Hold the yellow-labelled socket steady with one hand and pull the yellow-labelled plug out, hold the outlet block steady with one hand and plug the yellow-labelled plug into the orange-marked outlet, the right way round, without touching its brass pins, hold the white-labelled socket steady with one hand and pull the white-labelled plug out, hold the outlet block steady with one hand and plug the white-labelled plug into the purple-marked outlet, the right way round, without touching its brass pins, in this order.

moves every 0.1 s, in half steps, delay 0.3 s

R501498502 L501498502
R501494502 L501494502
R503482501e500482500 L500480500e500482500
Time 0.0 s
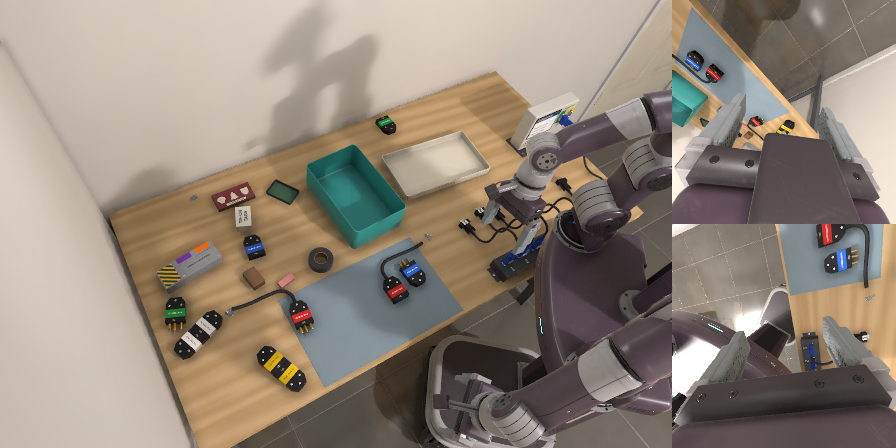C557 R609735398491596473452519586094e673645415 L572750306487595529464522410094e627649312

R503466501e500464500 L502464499e500464500
R500454500e500458500 L503452501e503456501
R500448500e504460500 L503448501e506458504
R503452501e504460500 L501452502e504458503
R503460501e500460500 L501460502e497460499
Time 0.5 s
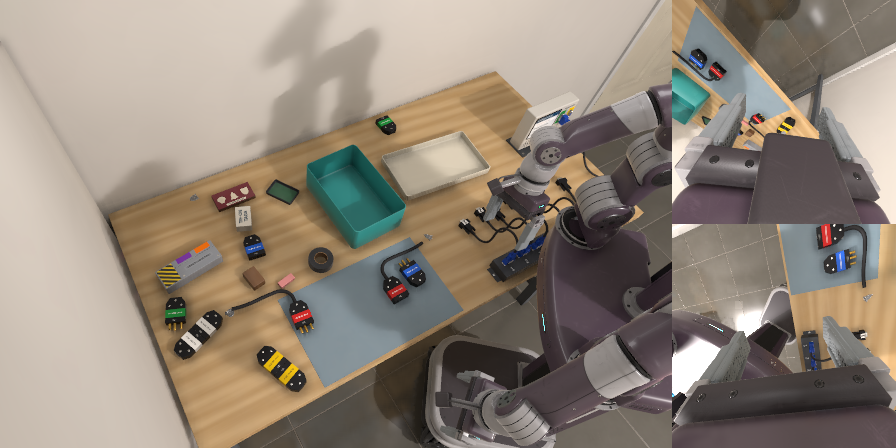C557 R609730398491596473452519586094e673641415 L572744306487595529464522410094e627645312

R501460502e498460501 L501462502e497460499
R500462500e497458499 L500462500e497460499
R500474500e491460500 L502472499e492464497
hold
hold
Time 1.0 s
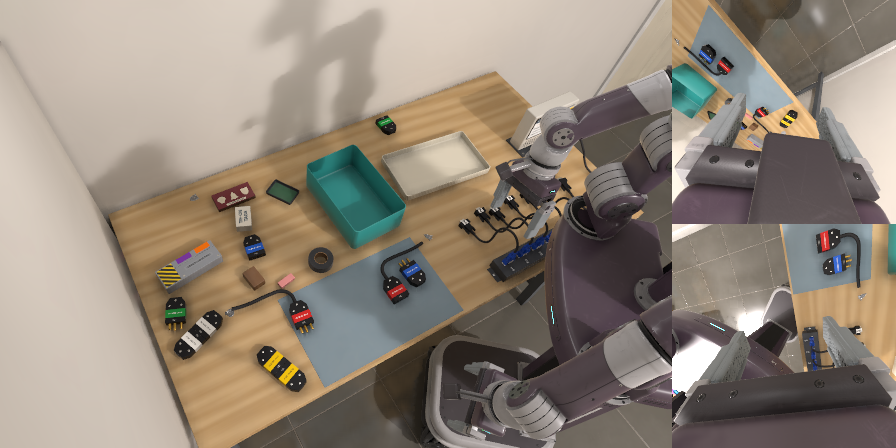C557 R609717398491596473452519586094e674629415 L572732306487595529464522410094e628633312

R503498501
L501496502
hold
B500501499
B503504494
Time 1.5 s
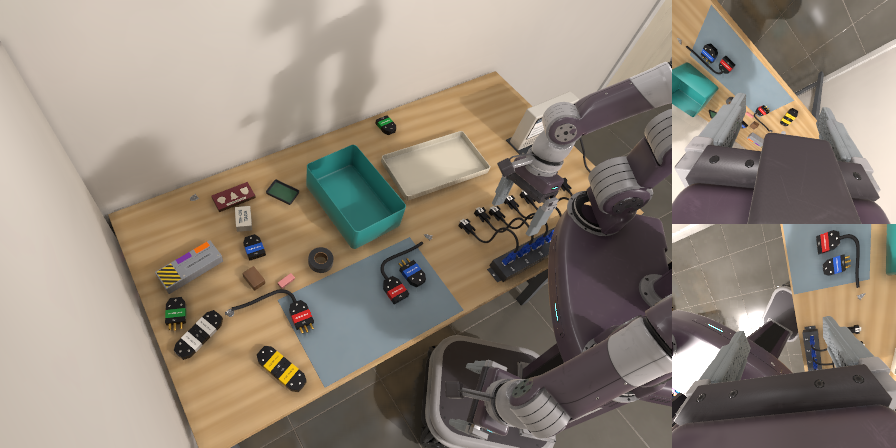C557 R609715398491596473452519586094e673625415 L572730306487595529464522410094e627628312

B509509485
B515516474
B520522464
B525527456
B530533447
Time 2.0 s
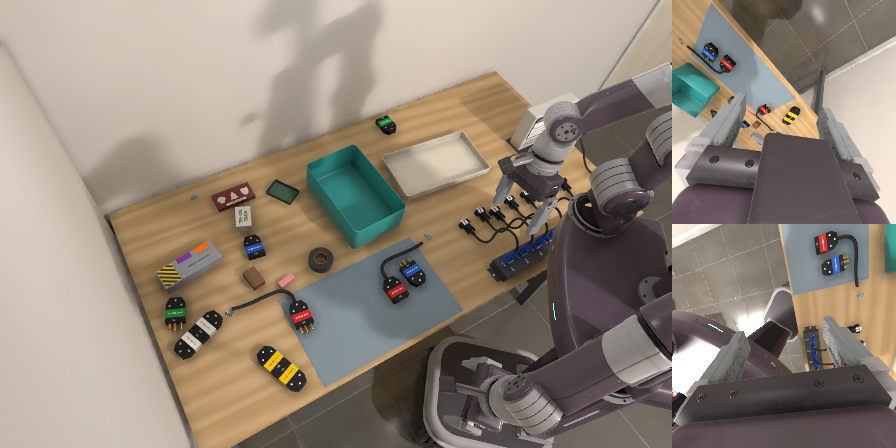C557 R608715398490596474455519587094e672625413 L568729308487595529461522411094e623628311

B535537440
B538540434
B542543428
B544545424
R497500504 B545546422
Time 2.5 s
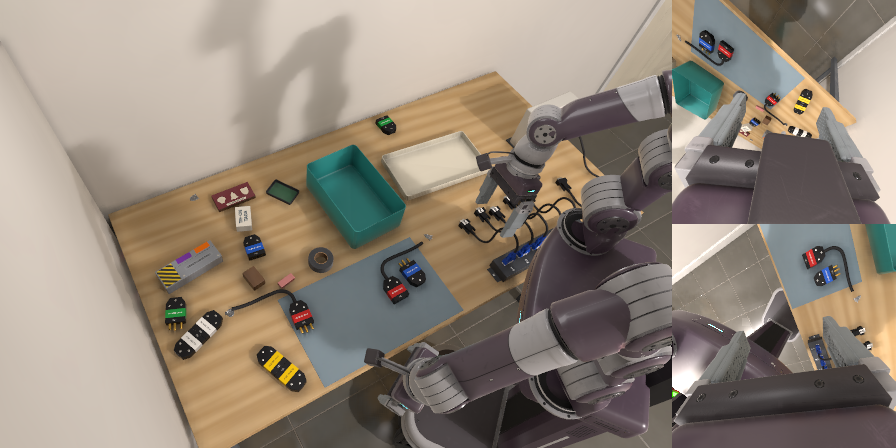C557 R595715397485596476473519594094e662625401 L539729316494595531444522420094e596628309

B545546423
B546547422
B544545425
B542543428
B539540433
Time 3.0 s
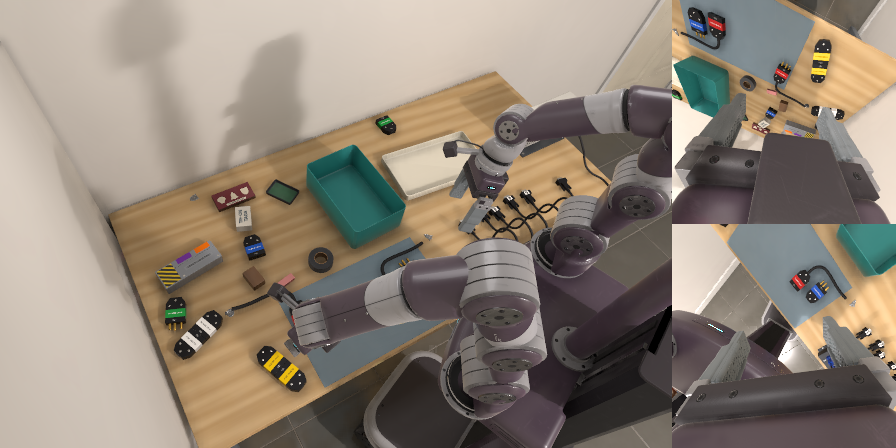C557 R577715401479596482502519598094e643625385 L499730340503595531423522440094e553628316

B535537438
B531533445
B526528454
B520522464
B515516473
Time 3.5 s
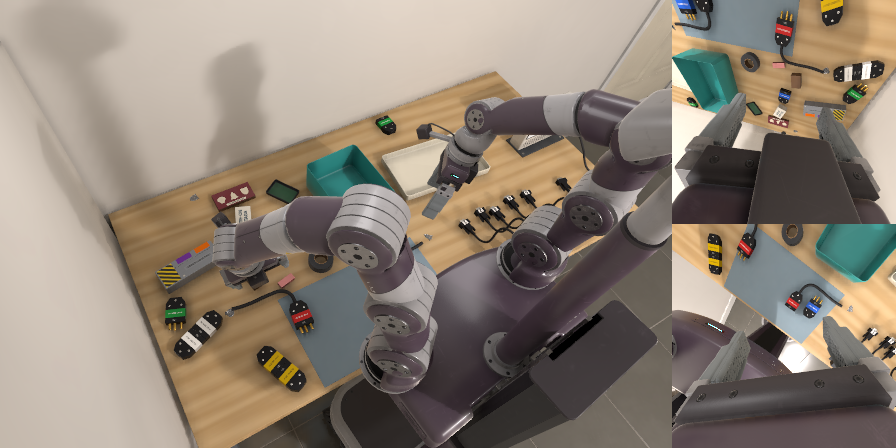C557 R562715409475596488527519594094e622625375 L472730370511595529410522462094e517628333

B510510483
hold
hold
hold
hold
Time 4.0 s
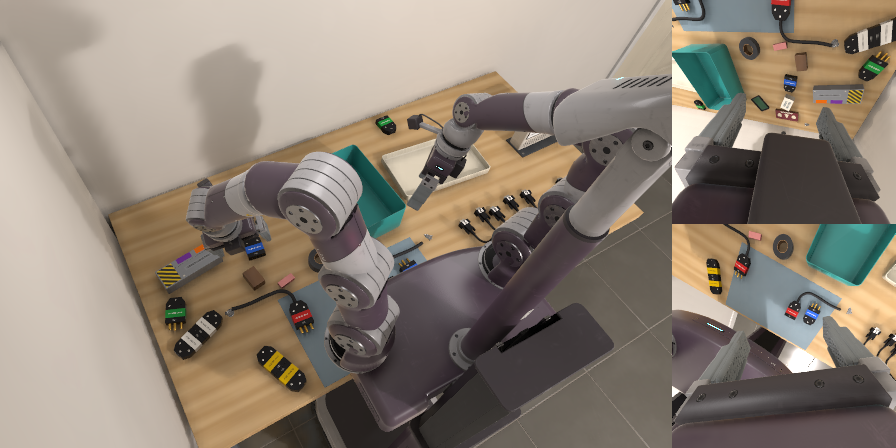C557 R557715413474596490537519591094e611625373 L463730384514595528407522472094e502628345

hold
hold
hold
hold
hold
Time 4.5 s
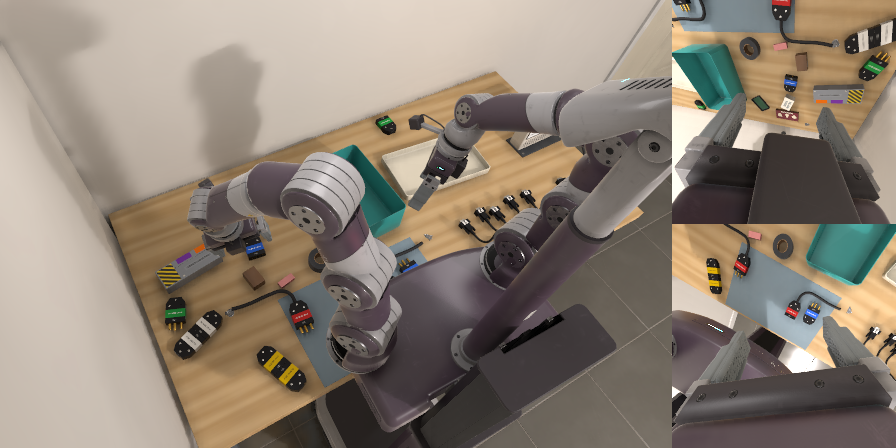C557 R558715413474596491537519591094e611625373 L463730384514595528407522472094e501628345

R502500508504498498491 L502498499503520507490
R501504517510494498483 L502498499506544513480
R501506530515488495500 L500498500509566520500
R503508543521484492491 L500500500512584525500
R503510552526482490500 L502500499513590527500
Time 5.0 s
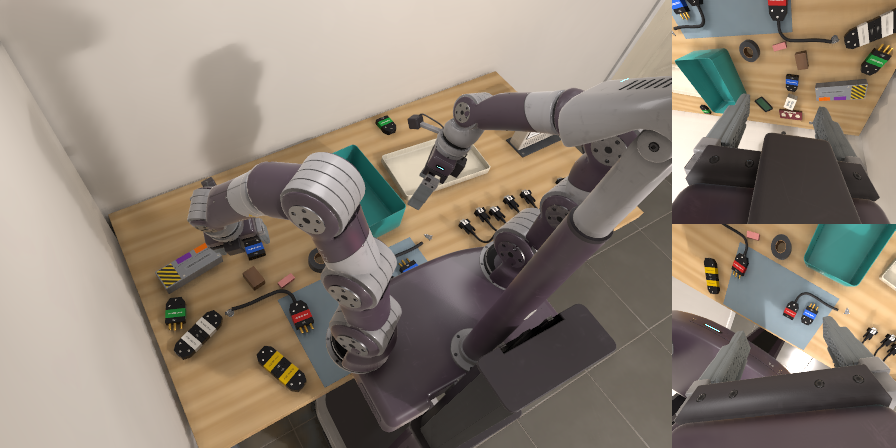C557 R558715414474596492536517592080e610624374 L463730384514595528403519483074e501628345

R505512557529478491491 L503498501514594529500
R506510559529478491500 L502498499514594529500
R506508559531478490492 L502498499513592527500
R505508557531476490500 L502498499516592528500
R502506555529474491491 L502498499515590526500
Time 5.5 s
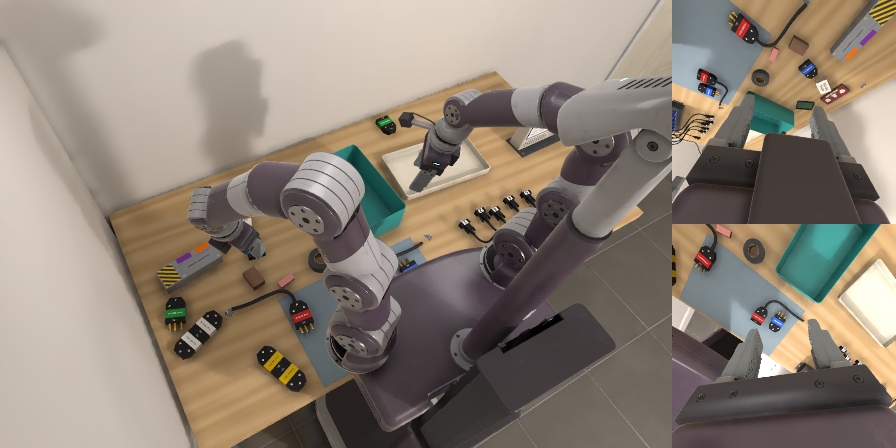C557 R558718427482598510520494598059e607624378 L463730384514595528421494561074e501629345

R499504554527474492500 L502498499510574522500
R499506549527474492500 L504500498508552516500
R497506546525472492500 L505510491502530508500
R495504540523470493500 L507524481496516500500
R492506535522468494500 L510542469490518494500
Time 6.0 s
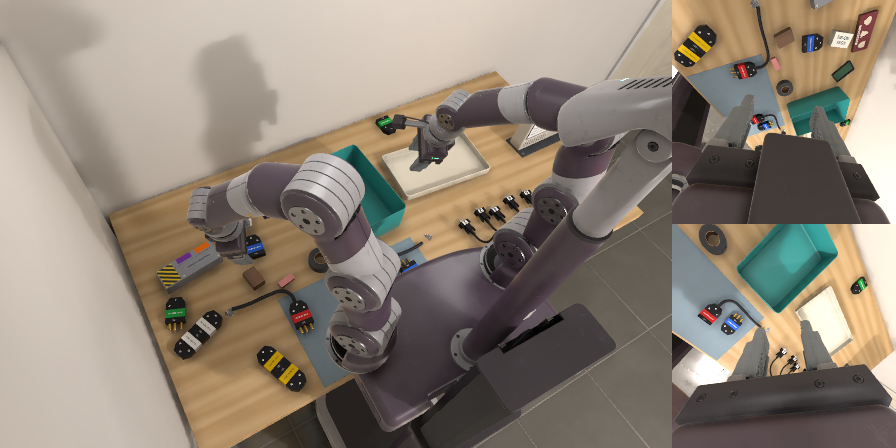C557 R558720443486594531495468595042e603625383 L463730384514595528491473596074e501629345

R490508531519468493500 L515560457487522491500
R490512525517468494500 L518576449484526490500
R489514519515466495500 L517584443481528489500
R490516511511464495500 L518588440481530489500
R491520509509464496500 L519592442481530489500
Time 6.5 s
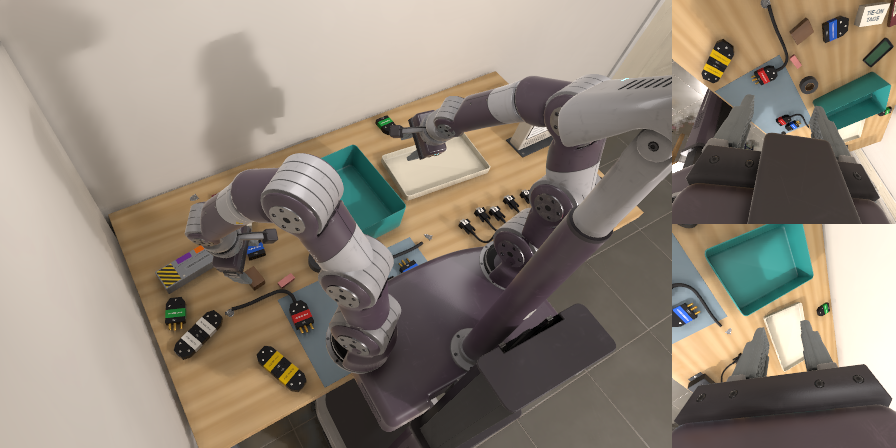C557 R556723453481588544466452581042e599626387 L466741376523596518512479597074e495632347

R494522505509464496500 L518592445482530491500
R495524504511464495500 L516594446482528491500
R499526503511464495500 L514594447483526493500
R504530500509464496500 L514594447485526492500
R507534497507464497500 L514590451485526492500
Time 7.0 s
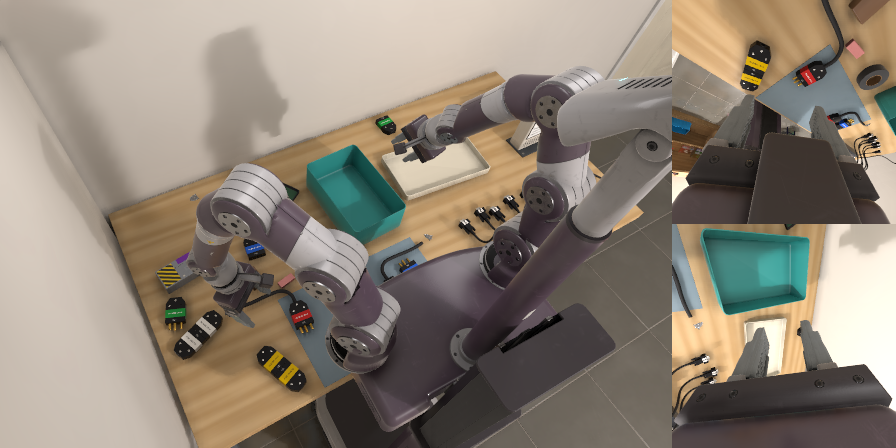C557 R553729456470584545439447559042e596627393 L470767360536593494538491592074e476647354

R510536493505464497500 L513580458487524495500
R513540485504464500500 L508558470490516498500
R514546473499464503500 L506538480493510499500
R515546466494466505500 L504518489
R517546461491466509500
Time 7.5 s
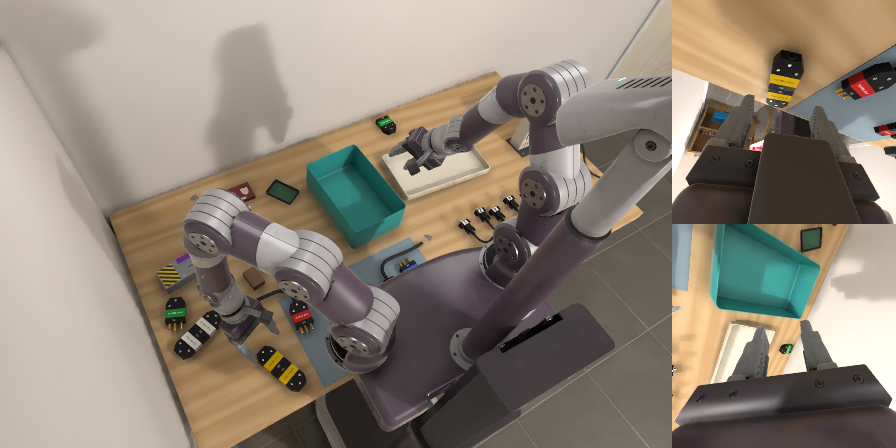C557 R553738456458582539421446529042e594631402 L474791348540587473558498581074e461670360

R519544456488468512500
R521542450485470516500
R521536450485474520500
R522528452483476524500
R523520456484480527500
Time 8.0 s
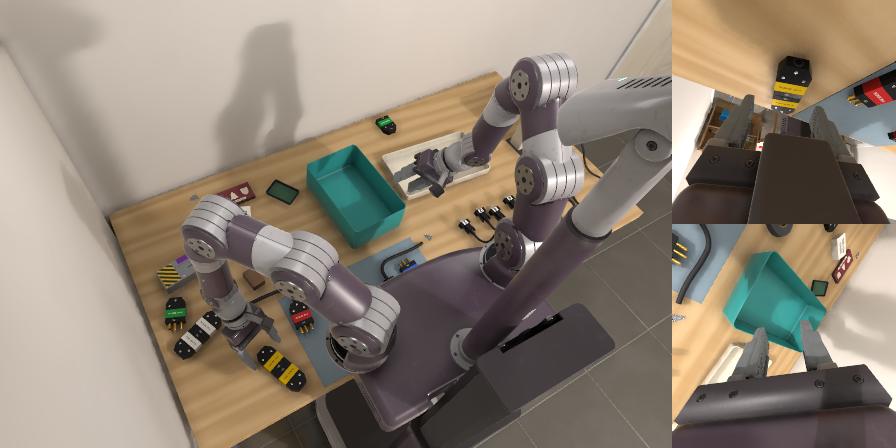C557 R557751446443580517419441507042e596638417 L474795346540587470561500580074e459676361

R525514459485484529500 L502498499500502500500
R528508467486486531500
R532504474489486534500
R537502480495488536500
R542502487497490535500
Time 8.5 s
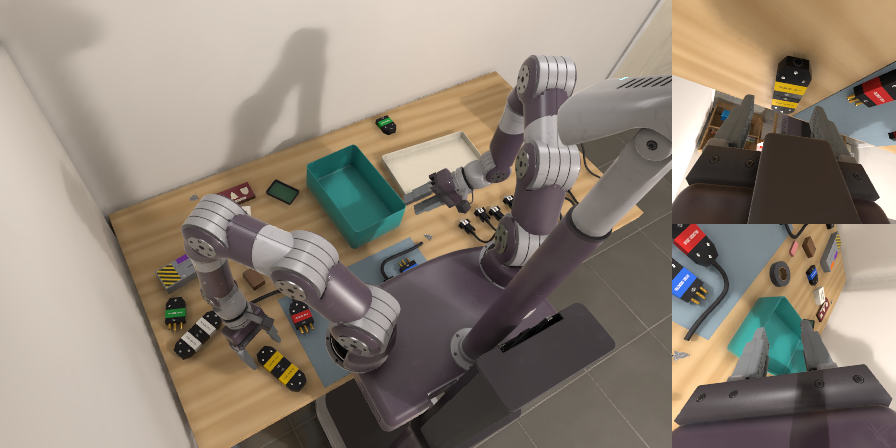C557 R563758434423564493436423502042e607651433 L474795346540587470561500579074e459676361

R548502493498494534500
R549504496501496530500
R541506498504496522500
R529504500504498514500 L501500497
R513502500
